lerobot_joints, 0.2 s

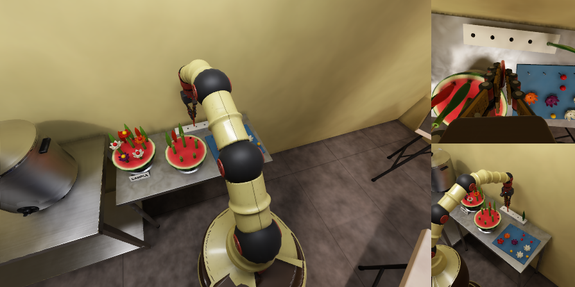R joints 17 44 17 60 0 59 -6, 753 -219 206, 1 0 -100, -19 -98 0, 7. Torso joints 299. Camera 41 144 982, 47 -36 -81, -60 -80 0
{"j1.pos": 16.9, "j2.pos": 43.5, "j3.pos": 17.4, "j4.pos": 59.8, "j5.pos": -0.1, "j6.pos": 58.5, "j7.pos": -6.1, "grip.pos": 5, "t1.pos": 299.4}

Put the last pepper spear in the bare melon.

{"j1.pos": 16.5, "j2.pos": 40.8, "j3.pos": 18.3, "j4.pos": 62.4, "j5.pos": -0.2, "j6.pos": 58.0, "j7.pos": 12.9, "grip.pos": 0, "t1.pos": 299.4}
